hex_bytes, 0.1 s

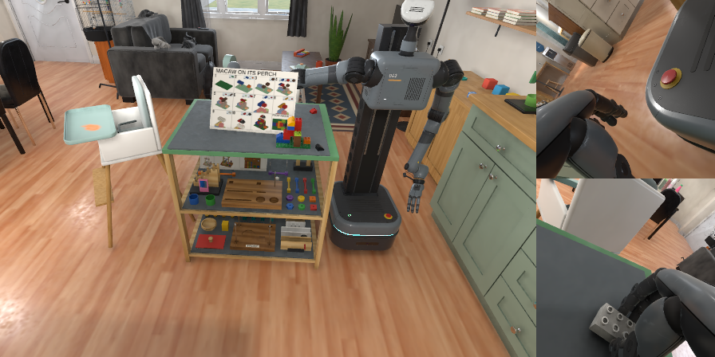R -273 686 1696, 1 100 1, -88 0 47, 26, tips 16 24 123, 25 66 124, 6 67 124, -13 42 57. L 904 1207 1412, 14 97 -20, 53 9 84, 96, tips 17 13 122, 29 -106 123, 6 -107 125, -18 -107 121. Base. Camera 1520, 1 59 81, 100 -2 0

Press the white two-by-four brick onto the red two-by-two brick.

8027FD7737FF80180EE29800800800800800800800800800800800800800800800800800800000800800800800800800800800800800800800800800800
